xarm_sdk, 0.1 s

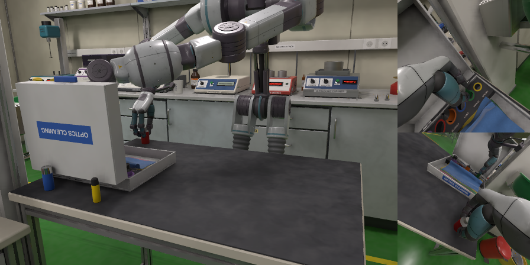R 417 -376 52, 1 0 -100, 100 -1 1, 26, tips 21 33 153, 30 80 155, 6 79 154. L 807 -387 90, 1 -1 -100, -94 35 -1, 14, tips 22 -39 153, 30 -73 154, 6 -75 154. Base. Camera 1510 387 377, -88 -41 -25, -42 91 -3
right.set_servo_cartesian([417.0, -375.6, 51.6, 179.6, -0.1, 89.6])
right.set_gripper_position(189)
right.move_thumb(21.2, 32.6, 153.1)
right.move_index(30.2, 79.9, 154.8)
right.move_middle(6.0, 78.8, 154.1)
left.set_servo_cartesian([806.9, -387.3, 90.4, -179.3, -0.5, -110.6])
left.set_gripper_position(101)
left.move_thumb(21.8, -39.2, 153.2)
left.move_index(30.2, -72.6, 154.4)
left.move_middle(6.1, -74.7, 154.3)
base.move(0.0, 0.0, 0.0)

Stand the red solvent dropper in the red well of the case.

right.set_servo_cartesian([417.0, -375.7, 51.4, 179.6, -0.1, 89.6])
right.set_gripper_position(81)
right.move_thumb(22.3, 39.9, 151.4)
right.move_index(29.9, 75.2, 153.5)
right.move_middle(6.1, 76.8, 153.4)
left.set_servo_cartesian([806.4, -387.3, 85.6, -179.3, -0.5, -110.6])
left.set_gripper_position(1)
left.move_thumb(23.2, -50.0, 150.2)
left.move_index(29.2, -65.8, 151.6)
left.move_middle(5.8, -70.2, 152.6)
